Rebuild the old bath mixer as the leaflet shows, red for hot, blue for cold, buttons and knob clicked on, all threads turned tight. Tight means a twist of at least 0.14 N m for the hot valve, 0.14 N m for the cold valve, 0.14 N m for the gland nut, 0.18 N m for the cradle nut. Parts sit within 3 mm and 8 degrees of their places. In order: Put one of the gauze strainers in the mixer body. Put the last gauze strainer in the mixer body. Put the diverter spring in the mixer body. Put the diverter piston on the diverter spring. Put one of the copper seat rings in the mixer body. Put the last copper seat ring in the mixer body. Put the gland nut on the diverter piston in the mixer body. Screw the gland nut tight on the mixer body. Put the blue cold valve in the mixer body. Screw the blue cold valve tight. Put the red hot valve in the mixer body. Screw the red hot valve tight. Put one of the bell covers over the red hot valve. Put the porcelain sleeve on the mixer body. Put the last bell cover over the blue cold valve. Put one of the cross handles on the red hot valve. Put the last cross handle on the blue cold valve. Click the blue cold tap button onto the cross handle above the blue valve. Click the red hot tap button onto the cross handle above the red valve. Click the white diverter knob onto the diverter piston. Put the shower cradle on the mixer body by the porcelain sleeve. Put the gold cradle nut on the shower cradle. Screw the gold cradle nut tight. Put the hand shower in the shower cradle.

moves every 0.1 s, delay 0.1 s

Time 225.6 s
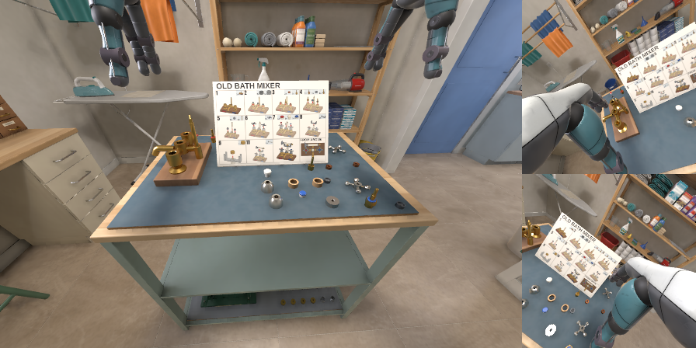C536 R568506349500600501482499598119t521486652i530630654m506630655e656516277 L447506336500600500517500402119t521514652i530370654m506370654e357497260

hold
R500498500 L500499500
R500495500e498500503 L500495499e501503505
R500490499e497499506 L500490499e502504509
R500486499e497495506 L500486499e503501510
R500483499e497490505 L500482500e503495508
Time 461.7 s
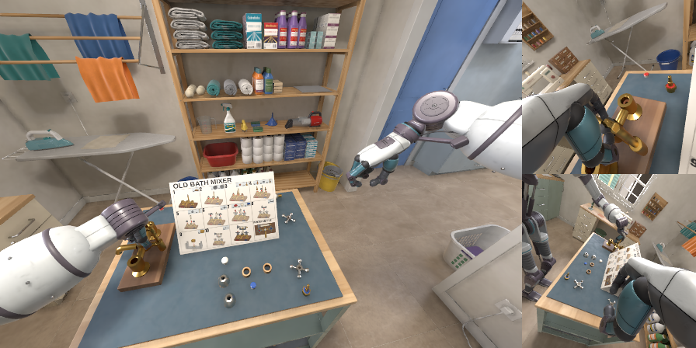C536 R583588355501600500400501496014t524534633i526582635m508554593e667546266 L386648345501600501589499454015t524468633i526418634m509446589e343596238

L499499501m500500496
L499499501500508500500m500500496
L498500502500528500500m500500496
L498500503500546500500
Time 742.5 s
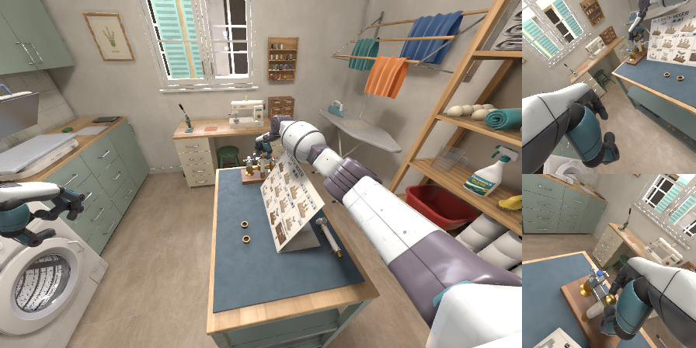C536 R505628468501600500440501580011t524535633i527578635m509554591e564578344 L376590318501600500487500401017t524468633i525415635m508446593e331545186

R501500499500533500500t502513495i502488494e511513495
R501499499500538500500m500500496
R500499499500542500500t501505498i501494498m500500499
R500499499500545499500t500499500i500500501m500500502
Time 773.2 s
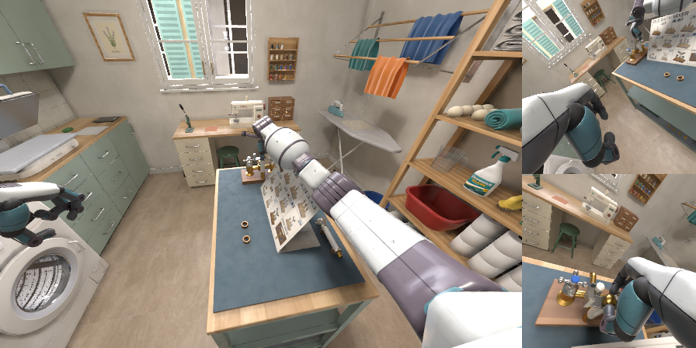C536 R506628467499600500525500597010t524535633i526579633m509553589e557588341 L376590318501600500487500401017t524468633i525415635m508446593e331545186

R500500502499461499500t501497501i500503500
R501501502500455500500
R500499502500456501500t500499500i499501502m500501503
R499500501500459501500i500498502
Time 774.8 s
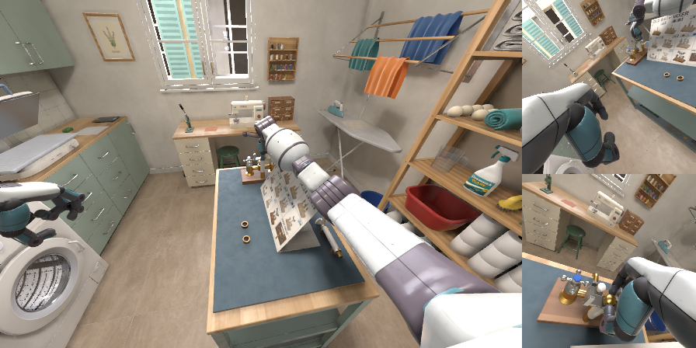C536 R505628467499600499520501598011t524534633i526578635m509554592e555590340 L376590318501600500487500401017t524468633i525415635m508446593e331545186

R500501501500472499500t500497500i499503500
R501500502500457500500t500496500i499504500
R501500502500454500500t500498500i499506500
R499499502500456501500t500504500i500496500m500500501
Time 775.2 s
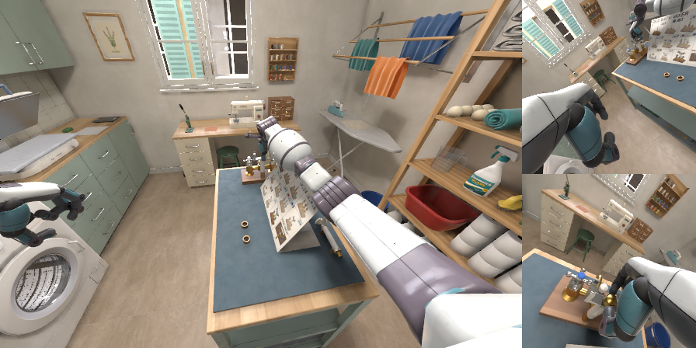C536 R505628468501600499494501600017t524531633i526581635m509555592e558591340 L376590318501600500487500401017t524468633i525415635m508446593e331545186

R498500501499459501500t500508500i500495500
R498499501499465502500t500511500
R499499501500478502500t500503500i500495500
R499499500500495501500t501500499i501496499m500500499
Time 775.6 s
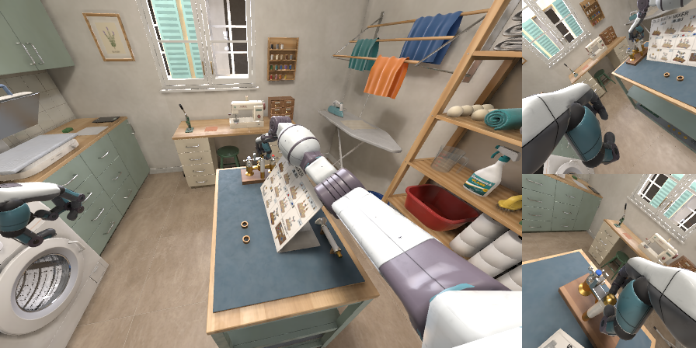C536 R505628468502600499441501581011t524536634i526579636m509555593e558584342 L376590318501600500487500401017t524468633i525415635m508446593e331545186

R500500500500515500500t501505496i502492496m500500496
R501500499500530500500t501511494i502488493
R501500498500540500500t501512495m500500496
R501498498501544500500t502513495i502487495m500500496
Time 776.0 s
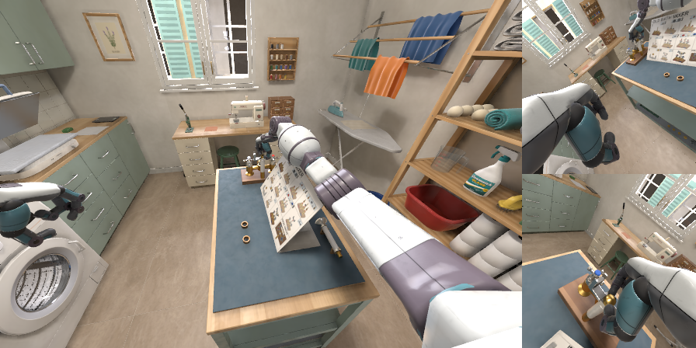C536 R505628468501600499453501588009t524536632i527576634m509555590e559587341 L376590318501600500487500401017t524468633i525415635m508446593e331545186

R501498498501547499500m500500496
R500498499501545499500m500500496
R499499499501532499500m500500496
R500499500500516499500
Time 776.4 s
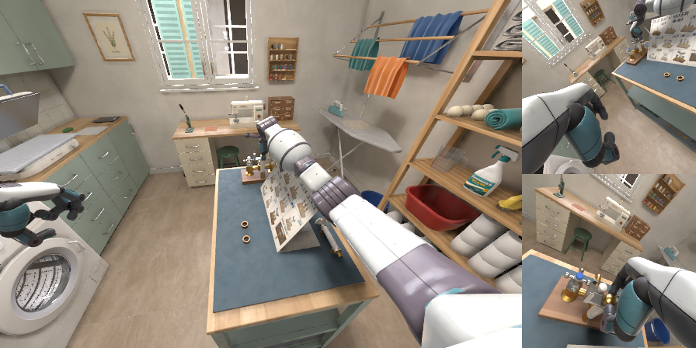C536 R505628467500600499513501599009t524536633i526576635m509555585e555591340 L376590318501600500487500401017t524468633i525415635m508446593e331545186

R500499500m500500496
R500499500500501499500
hold
Rm500501498
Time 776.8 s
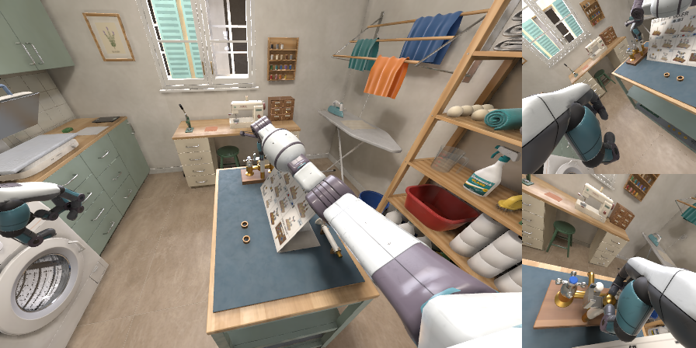C536 R505628467500600500527500596009t524536633i526576635m509555580e552591340 L376590318501600500487500401017t524468633i525415635m508446593e331545186

hold
Re502495503
Re508489505
Re512485506
Re513483507
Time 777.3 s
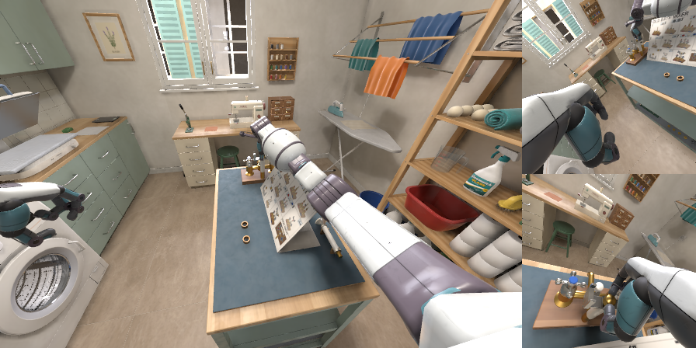C536 R505628467501600500527500596009t524536633i526576635m509556579e554589341 L376590318501600500487500401017t524468633i525415635m508446593e331545186

Re512482507
Re511482506
Re510481506
Re509481506
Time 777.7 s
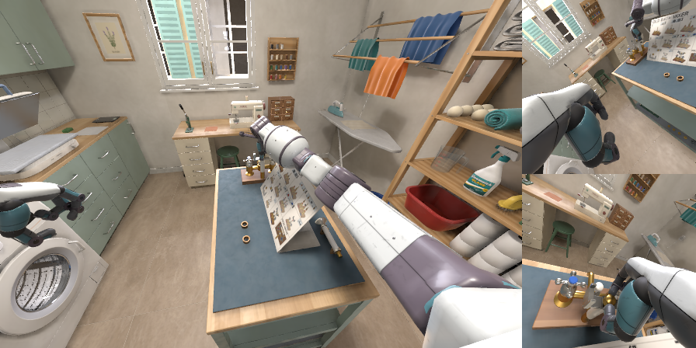C536 R505628467501600500528499596009t524536633i526576635m509556579e559583343 L376590318501600500487500401017t524468633i525415635m508446593e331545186

Re508480506
Re506483505
hold
hold
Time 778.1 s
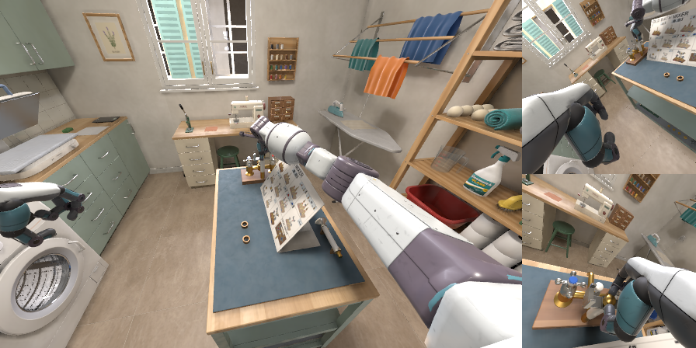C536 R505628467501600500528499596009t524536633i526576635m509556579e563575345 L376590318501600500487500401017t524468633i525415635m508446593e331545186

R499499501499499501500t502512495i502489494
R499499501499498500500t501505498i501495498
R499499501500498500500t500499500i500500501
R499499501500495500500i500501500
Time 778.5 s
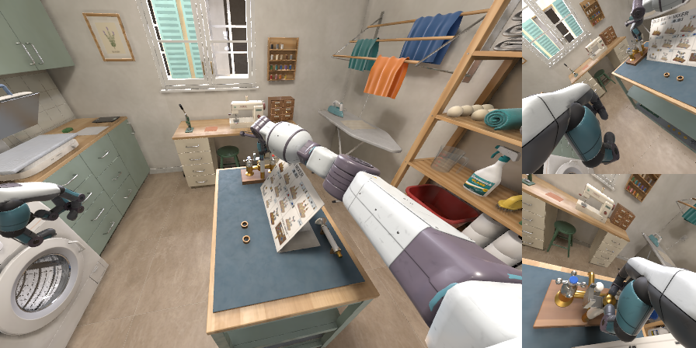C536 R505628467501600499526500596009t524536633i526576635m509556579e563575345 L376590318501600500487500401017t524468633i525415635m508446593e331545186

R499500501500480500500
R499500501499465500500t500499499i500500499
R501500502500459501500t500498499i500501499e520501498
R500500502500460502500t500494501i499506499m500499502
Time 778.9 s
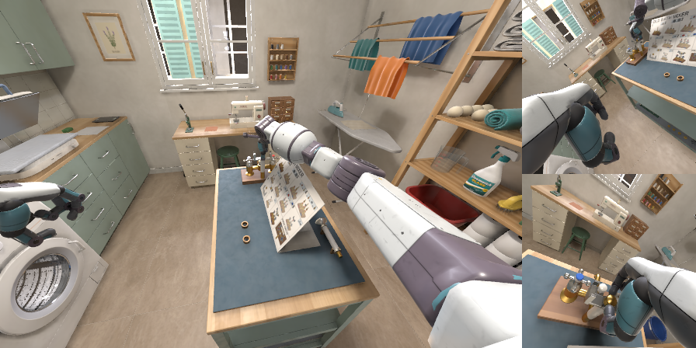C536 R505628467502600499501501600012t524534633i526578636m509556579e567575344 L376590318501600500487500401017t524468633i525415635m508446593e331545186

R500500501500463501500t500493500i499509499m500499507
R498501500499465501500t501500500i500499500m500499514
R498501501499467501500t500508500
R499501501499470501500t500512500i501492500
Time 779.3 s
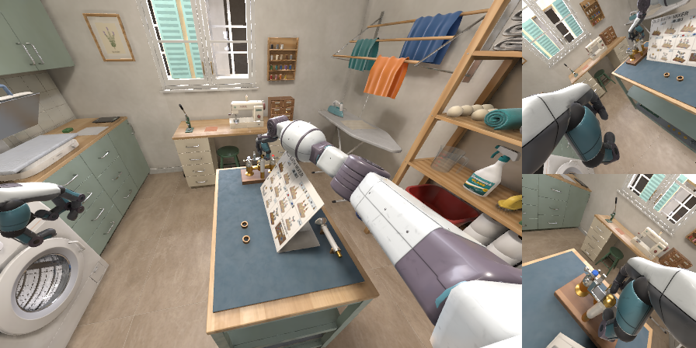C536 R505628468502600500450501587021t524528633i525584635m509554586e568575345 L376590318500600500487500401017t524468633i525415635m508446593e331545186

R499500500500478501500t500510500i500496500
Rt500498499i500499500
R500500500500507500500t501502497i501496498m500500498
R501501501499522500500t501507495i502491495m500499496
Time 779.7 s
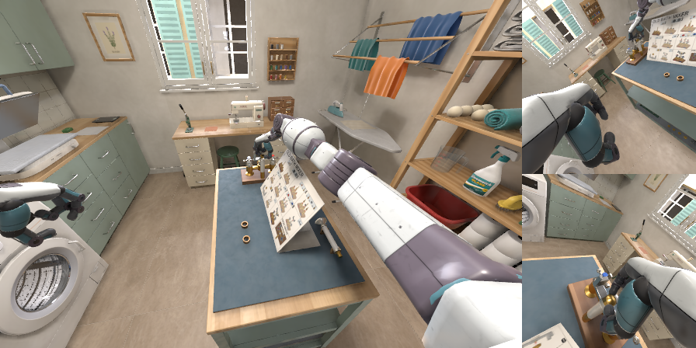C536 R504628468500600500426500567010t524536634i526578636m509555593e560572346 L376590318501600500487500401017t524468633i525415635m508446593e331545186

R501501499500531500500t501512495i502489494
R501499499501534500500m500500496
R500499499501536500500t501513496i502488496m500500496
R500499499500538500500t501510497i502490497e499507499
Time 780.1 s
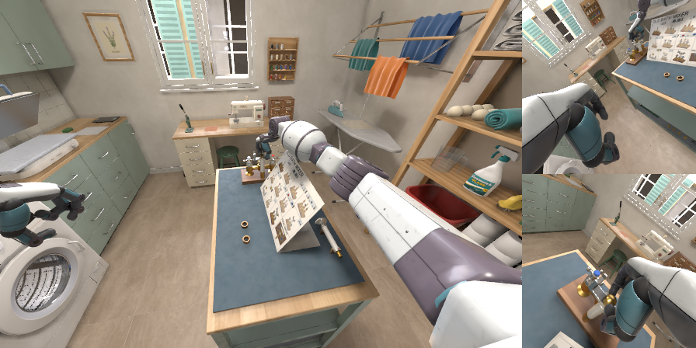C536 R505628468500600499456501590009t524536632i527576634m509554588e569576344 L376590318501600500487500401017t524468633i525415635m508446593e331545186

R500499499500542499500t501504499i501496499m500499501e483512499
R500500498500545499500t500500499i499500499m500500503
R500500499500534499500t500499499i499501499
R500500500500516498500t500499499i499501499
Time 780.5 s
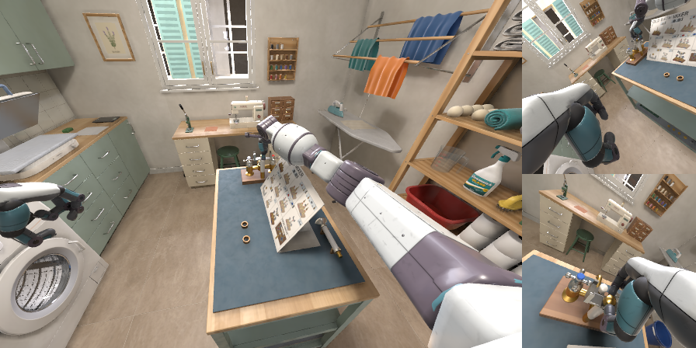C536 R505628467499600499512501599009t524536633i527577635m509553588e565579344 L376590318501600500487500401017t524468633i525415635m508446593e331545186

R501500501500489498500t500498499i500501499
R500501501499467499500t501497500i500503499
R502501501499457500500t501495501i500505500
R501500501500458501500t501496500i500504500
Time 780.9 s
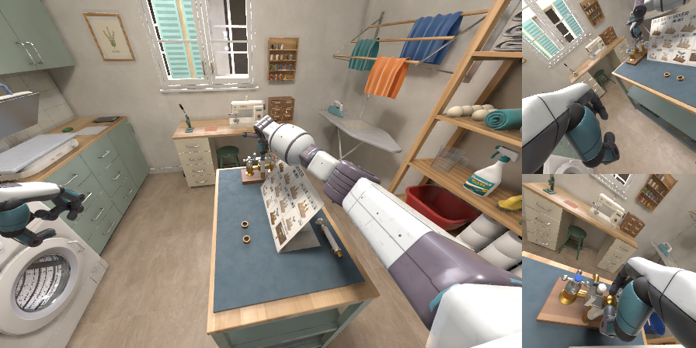C536 R505628468501600500513500599012t524534632i526578634m509554589e565579344 L376590318501600500487500401017t524468633i525415635m508446593e332545186

R499500502500461501500t500499500i499504501m500500502
R498500502500464501500t500501500i499500501m500500504
R498499501500466501500t500505501i500496501
R499500500499468501500t500508501
